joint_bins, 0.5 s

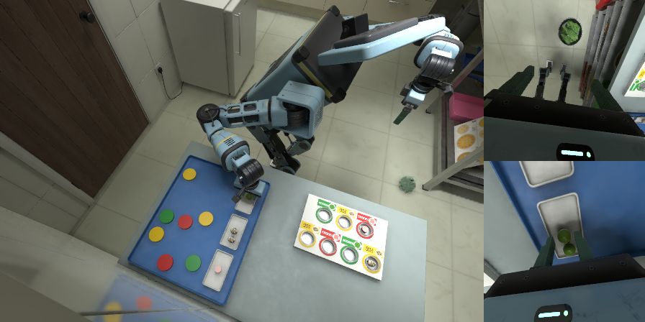R joints -47 24 86 133 83 -98 59, 61 -559 42, -1 0 -100, -99 -15 1, 38. L joints 146 9 -85 92 114 -98 85, 431 -23 254, 0 0 -100, 0 -100 0, 110. Torso joints 339. Base. Camera 248 -914 1009, -27 43 -86, 85 52 0

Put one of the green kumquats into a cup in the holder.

130 127 120 128 122 132 127 56 128 128 128 128 128 128 128 255 128 128 128 128
